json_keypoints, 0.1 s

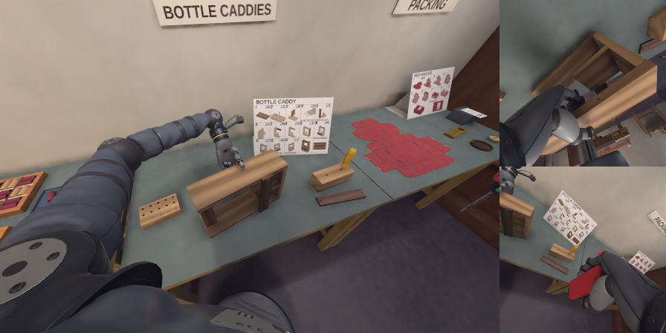R 471 -358 444, 0 0 -100, 88 48 0, 32, tips -5 22 121, 23 65 124, 6 72 125, -12 76 122, -27 68 109. L 483 185 216, -64 -77 -1, 0 -1 100, 40, tips 15 -20 125, 24 -74 125, 6 -74 126, -10 -40 66, -22 -39 60. Base. Head 20 47. Camera 126 28 655, 64 23 -73, 34 -94 0
{"right": {"points": [470.9, -358.2, 563.6, 448.2, -370.8, 443.6, 493.9, -345.9, 443.7], "thumb": [-4.8, 21.7, 121.3], "index": [23.1, 65.3, 124.0], "middle": [6.0, 72.1, 124.9], "ring": [-11.9, 75.8, 122.3], "little": [-27.4, 68.3, 109.4]}, "left": {"points": [560.4, 277.2, 216.5, 483.3, 185.0, 245.6, 483.3, 185.5, 186.0], "thumb": [15.3, -19.8, 124.7], "index": [23.7, -74.3, 125.1], "middle": [6.1, -74.5, 125.7], "ring": [-10.2, -40.4, 65.9], "little": [-21.6, -39.1, 59.7]}, "base": [0.0, 0.0, 0.000], "head": [0.346, 0.820]}

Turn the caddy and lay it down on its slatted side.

{"right": {"points": [469.9, -358.7, 564.4, 454.0, -367.8, 444.4, 486.5, -350.1, 444.4], "thumb": [9.1, 53.8, 113.1], "index": [21.0, 49.3, 117.9], "middle": [5.5, 59.9, 120.2], "ring": [-11.1, 71.6, 121.7], "little": [-27.3, 68.8, 109.4]}, "left": {"points": [554.6, 271.1, 216.8, 477.7, 178.8, 246.0, 477.7, 179.3, 186.3], "thumb": [15.4, -19.4, 124.7], "index": [23.6, -74.4, 125.0], "middle": [6.1, -74.6, 125.7], "ring": [-10.2, -40.4, 66.8], "little": [-21.3, -39.1, 59.8]}, "base": [0.0, 0.0, -0.001]}
